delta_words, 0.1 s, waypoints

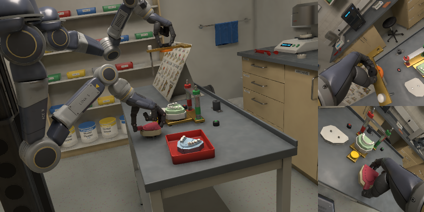R -87 351 862, -1 100 0, 97 0 24, 77, tips 15 0 124, 24 92 125, 6 93 125, -10 40 66, -21 40 59. L 16 100 1176, 0 100 0, -98 0 -19, 23, tips 15 -25 125, 24 -64 125, 6 -64 125, -10 -43 56, -22 -42 51. Base. Camera 393, -4 31 95, 99 13 0

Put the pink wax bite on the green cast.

R right 0 ccw 1 close 15t500504501i500498501m500499500r500500500l500500500 L right 0 tipaway 0 close 15t502481495i498511496m500509496r500500500l501501501 B500500500
